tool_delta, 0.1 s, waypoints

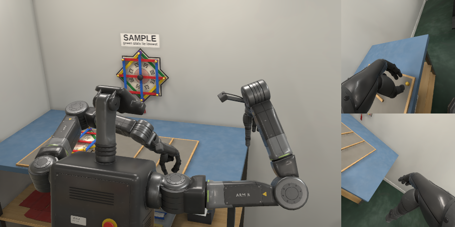R 260 576 1137, 0 100 0, 28 0 96, 96, tips 15 -12 123, 21 106 124, 4 106 125, -13 107 122, -28 104 102. L -22 781 1246, 0 100 0, -87 0 -49, 21, tips 15 -29 125, 24 -65 126, 6 -65 125, -10 -40 66, -22 -39 59. Base. Camera 853, -1 39 92, 100 3 0

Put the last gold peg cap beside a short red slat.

R501500500500500500500 L500500508500500518499t500500500i500500500m500501500r500500499l500500499 B500500500
